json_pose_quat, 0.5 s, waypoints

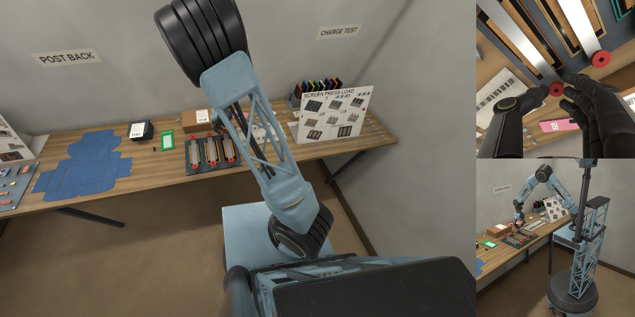R 669 183 80, 9 -6 -99, 58 81 0, 26, tips 0 -24 175, 30 21 177, 0 25 178, -30 19 177. Base. Camera 8 194 805, 52 -7 -85, -14 -99 0
{"arm": {"position": [0.669, 0.183, 0.080], "rotation": [0.052, 0.306, 0.951, -0.016], "gripper": 0.026, "thumb": [0.000, -0.024, 0.175], "index": [0.030, 0.021, 0.177], "middle": [0.000, 0.025, 0.178], "ring": [-0.030, 0.019, 0.177]}, "base": [0.000, 0.000, 0.000]}

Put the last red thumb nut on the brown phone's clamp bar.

{"arm": {"position": [0.672, 0.181, 0.066], "rotation": [0.052, 0.330, 0.942, -0.018], "gripper": 0.011, "thumb": [0.000, -0.019, 0.174], "index": [0.030, 0.020, 0.177], "middle": [0.000, 0.018, 0.176], "ring": [-0.030, 0.020, 0.177]}}
